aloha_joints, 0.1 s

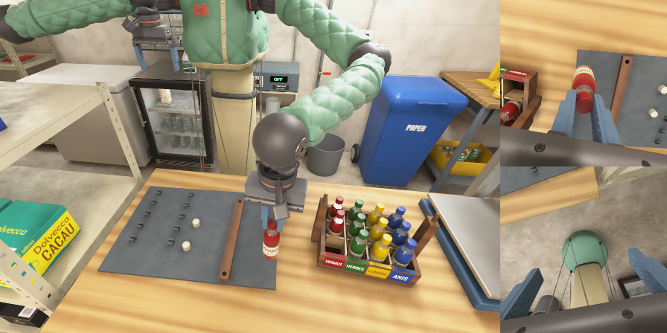R joints 79 43 -75 140 -90 101 -85, 488 -96 398, 0 0 -100, 0 -100 0, 110. L joints 68 40 -69 73 72 -91 26, 945 347 225, 0 0 -100, -7 -100 0, 20. Torso joints 919. Base. Camera 1276 360 643, -77 -14 -62, -18 98 -1
[1.192, 0.700, -1.198, 1.282, 1.254, -1.589, 0.449, 0.18, 1.378, 0.758, -1.311, 2.441, -1.574, 1.760, -1.478, 1.00, 0.919, 0.000, 0.000, 0.000]

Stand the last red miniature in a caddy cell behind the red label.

[1.191, 0.774, -1.192, 1.316, 1.278, -1.593, 0.411, 0.00, 1.379, 0.757, -1.310, 2.440, -1.572, 1.761, -1.478, 1.00, 0.918, 0.000, 0.000, 0.000]
